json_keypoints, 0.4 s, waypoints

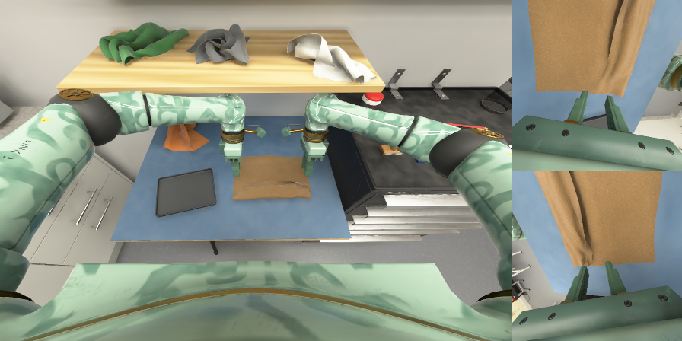R 447 -176 881, -31 0 -95, 95 0 -31, 31. L 445 66 879, -31 0 -95, -95 0 31, 32. Base. Head 0 58. Camera 127 0 1382, 53 0 -85, 0 -100 0
{"right": {"points": [483.7, -176.0, 994.7, 422.2, -176.1, 888.5, 471.0, -176.0, 872.6]}, "left": {"points": [481.9, 65.6, 993.3, 419.9, 65.6, 887.3, 469.1, 65.6, 871.2]}, "base": [0.0, 0.0, 0.000], "head": [-0.001, 1.013]}

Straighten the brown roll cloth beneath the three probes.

{"right": {"points": [481.4, -175.4, 998.3, 438.3, -162.5, 884.1, 485.8, -180.1, 875.7]}, "left": {"points": [479.8, 66.8, 998.0, 436.3, 54.1, 883.9, 484.3, 71.8, 875.4]}, "base": [0.2, 0.0, 0.000]}
